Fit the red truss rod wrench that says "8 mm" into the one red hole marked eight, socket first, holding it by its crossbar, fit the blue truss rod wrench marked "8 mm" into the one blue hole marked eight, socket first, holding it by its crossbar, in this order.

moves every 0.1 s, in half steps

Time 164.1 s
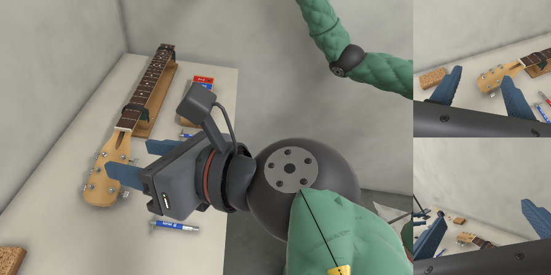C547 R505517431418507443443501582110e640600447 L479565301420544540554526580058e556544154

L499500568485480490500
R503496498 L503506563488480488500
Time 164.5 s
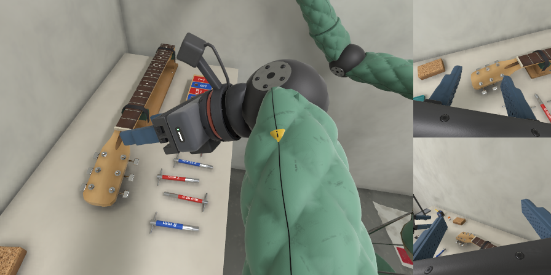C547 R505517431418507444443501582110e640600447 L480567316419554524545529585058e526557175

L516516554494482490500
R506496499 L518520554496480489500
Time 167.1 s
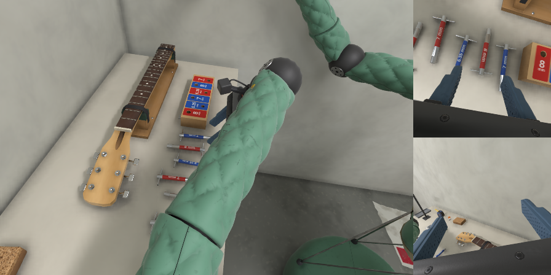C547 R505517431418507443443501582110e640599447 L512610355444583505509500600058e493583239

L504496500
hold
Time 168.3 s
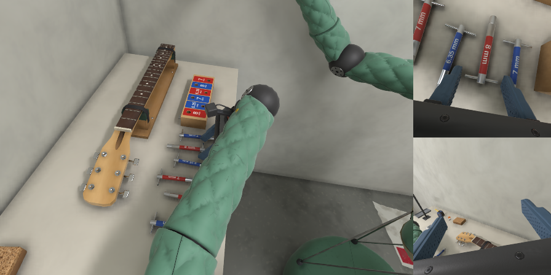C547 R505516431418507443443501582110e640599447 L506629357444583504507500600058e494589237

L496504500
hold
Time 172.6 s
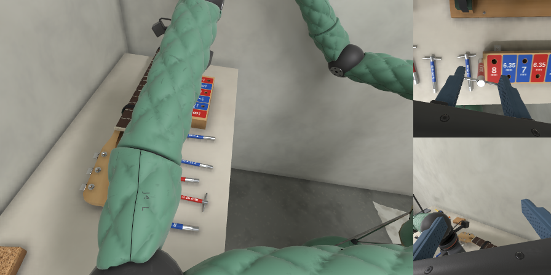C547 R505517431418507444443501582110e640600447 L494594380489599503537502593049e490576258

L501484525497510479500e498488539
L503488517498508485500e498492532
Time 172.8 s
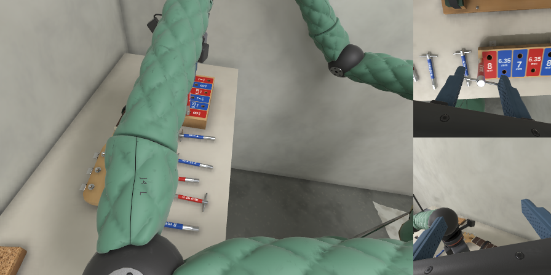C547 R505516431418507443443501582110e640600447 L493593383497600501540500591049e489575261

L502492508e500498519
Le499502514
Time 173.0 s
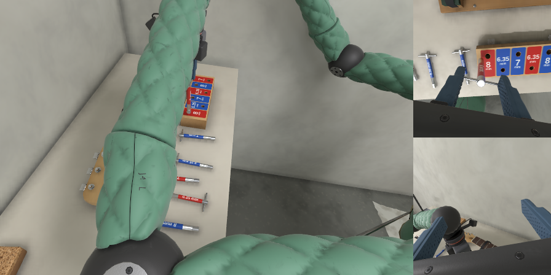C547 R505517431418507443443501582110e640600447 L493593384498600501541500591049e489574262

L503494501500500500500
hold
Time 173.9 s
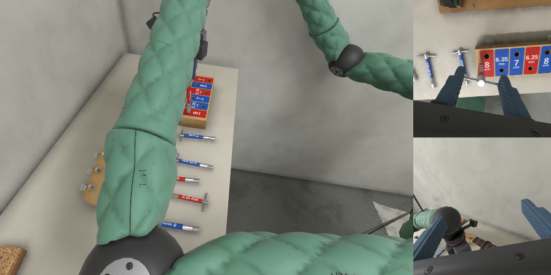C547 R505517431418507443443501582110e640600447 L494593385497600501541500591049e489573263

L504502519501500506500
L505502516503500505500
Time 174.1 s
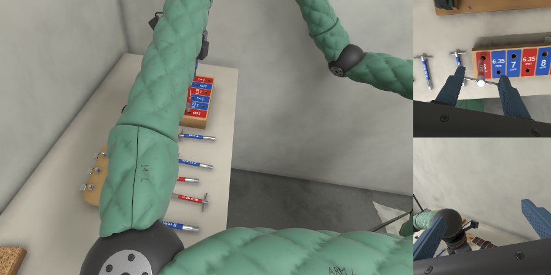C547 R505517431418507443443501582110e640600447 L494594387495600502541500591049e489573265

L505504509
L504506502
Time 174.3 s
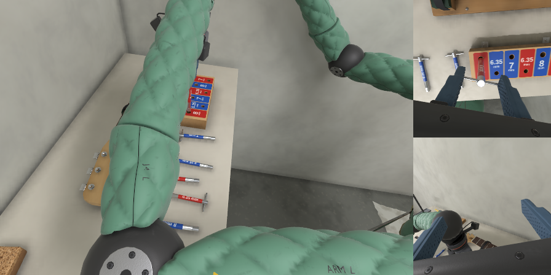C547 R505517431418507443443501582110e640600447 L494595388495600502541500591049e489574265

L502506499
L502504499
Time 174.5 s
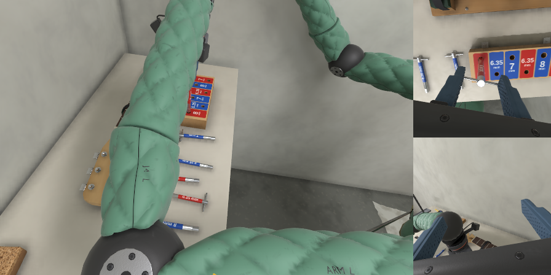C547 R505517431418507443443501582110e640599447 L494596388495600502541500591049e489574265

L502502499
L504500500
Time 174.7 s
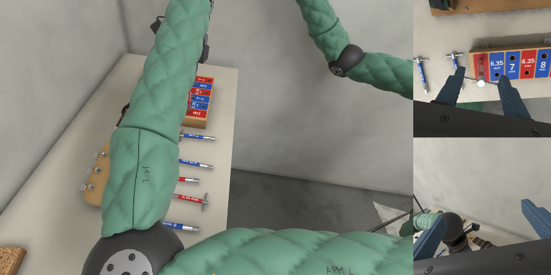C547 R505517431418507443443501582110e640599447 L494596388495600502541500591049e489575265

L504500500
L503502501
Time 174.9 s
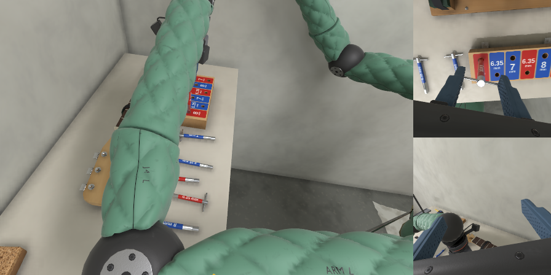C547 R505517431418507443443501582110e640600447 L494597388495600502541500591049e489575265

hold
hold
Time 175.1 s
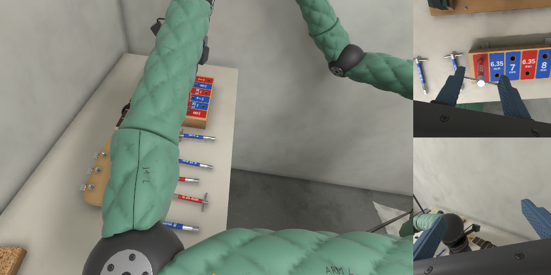C547 R505517431418507443443501582110e640600447 L494597388495600502541500591049e489575265

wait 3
L504494500
hold
hold
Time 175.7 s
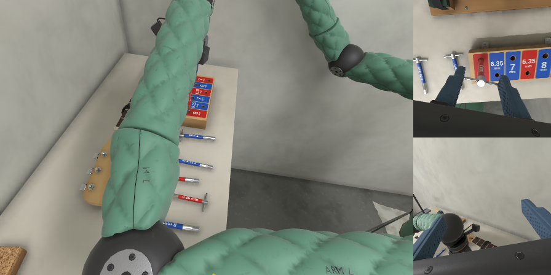C547 R505517431418507443443501582110e640599447 L494597388495600502541500591049e489575265

hold
L504508500
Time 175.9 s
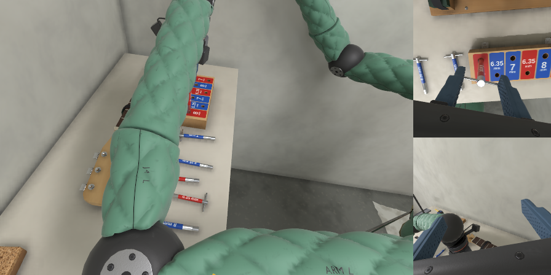C547 R505517431418507443443501582110e640600447 L494597388495600502541500591049e489575265

L504518500
L503522501
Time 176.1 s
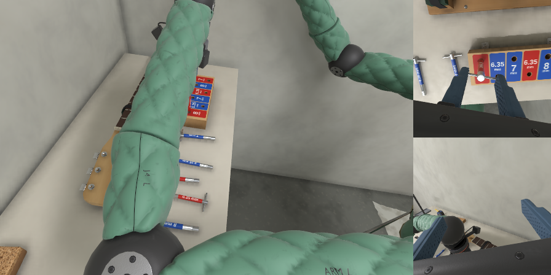C547 R505517431418507443443501582110e640600447 L494600388495600502541500591040e489576265

L503522501500500500461
L503514501
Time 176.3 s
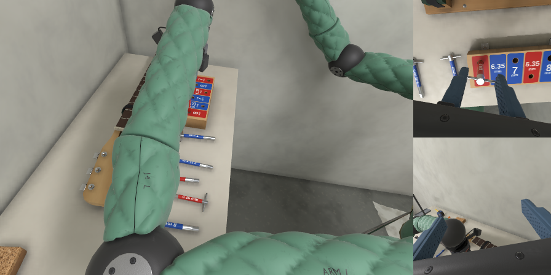C547 R505517431418507443443501582110e640599447 L494602388495600502541500591036e489577265

hold
L503498501
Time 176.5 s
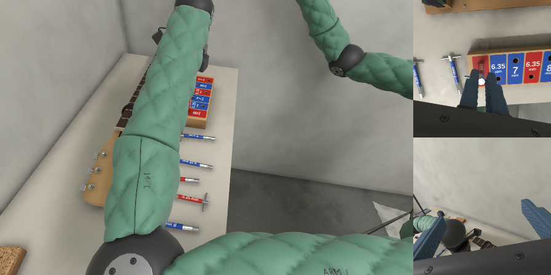C547 R505516431418507443443501582110e640599447 L494602388495600502541500591011e489577265

hold
hold
hold
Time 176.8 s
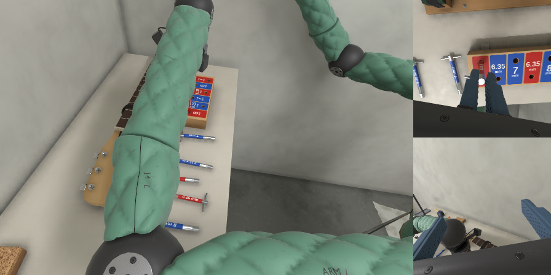C547 R505517431418507443443501582110e640600447 L494602388495600502541500591011e489577265

hold
L504496500500500500540
L504496500500500500540
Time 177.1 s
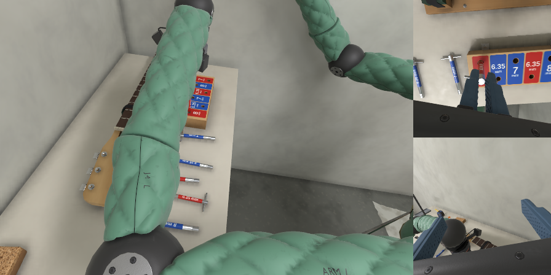C547 R505517431418507443443501582110e640600447 L494602388495600502541501591011e489577265

L503496501501500502540
L502496499501500502535
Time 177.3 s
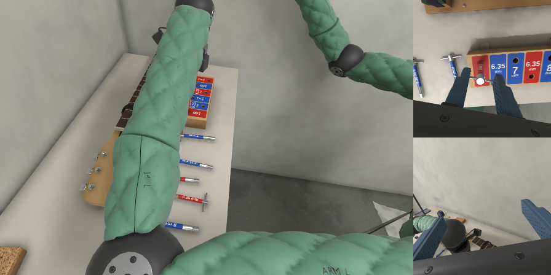C547 R505517431418507443443501582110e640600447 L494602388495600502541501591045e489577265

hold
hold
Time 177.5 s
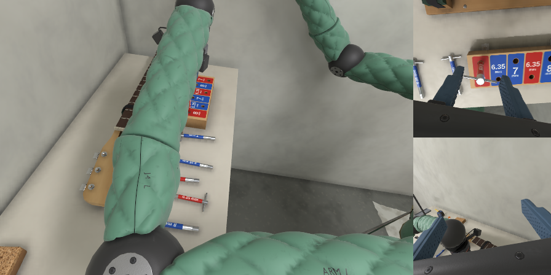C547 R505517431418507443443501582110e640599447 L494602388494600502541501591058e489577265

hold
hold
L504498500
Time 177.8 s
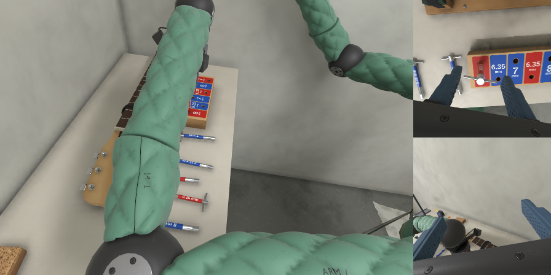C547 R505517431418507443443501582110e640599447 L494603388494600502541500591058e489577264

L508504498
L507508496
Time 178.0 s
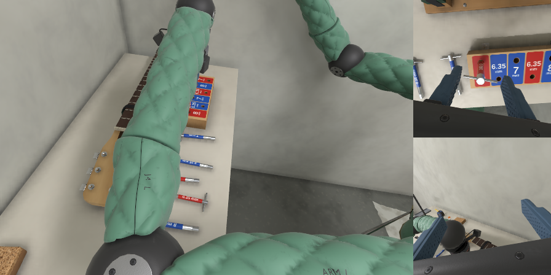C547 R505517431418507443443501582110e640599447 L495604388494600502541501591058e489577264

L505508497
L504504500
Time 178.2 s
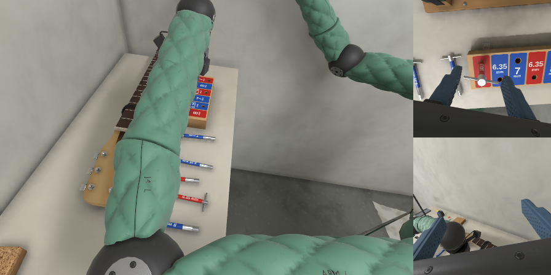C547 R505517431418507443443501582110e640599447 L495605387494600502541501591058e489578264

hold
L503496501500500500460
L502496499500500500460
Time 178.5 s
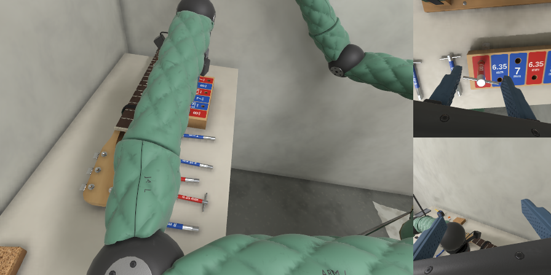C547 R505517431418507443443501582110e640599447 L495605388494600502541501591058e489578264

L502496499500500500460
hold
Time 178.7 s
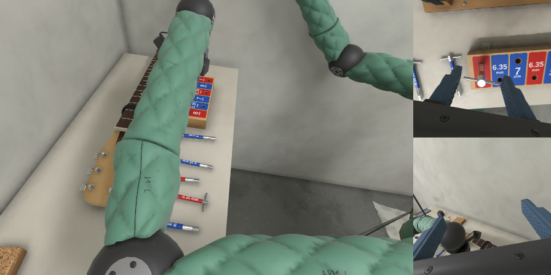C547 R505517431418507443443501582110e640599447 L495605387495600502541500591058e489578264

hold
hold
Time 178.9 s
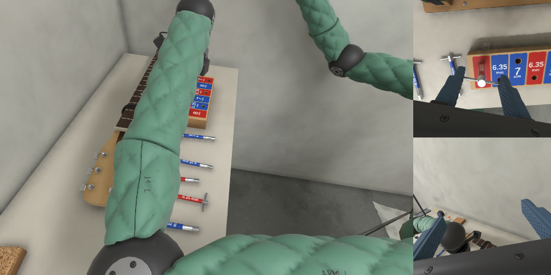C547 R505517431418507443443501582110e640599447 L495605387495600502541501591049e489578264

L504496500500500500490
L504496500500500500490
L503496501500500500490
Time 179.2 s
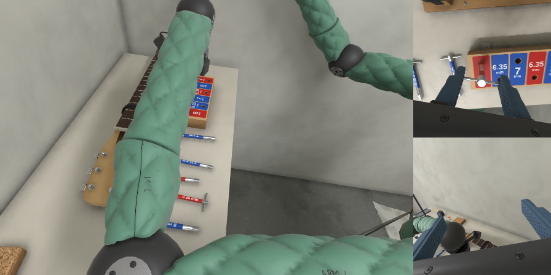C547 R505517431418507443443501582110e640599447 L495605387494600502541501591049e489578264

L503490501
L503482501
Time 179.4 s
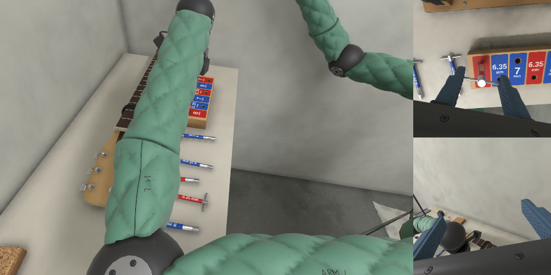C547 R505517431418507443443501582110e640600447 L495604388495600502541501591049e489578264

L504474500
L504472500
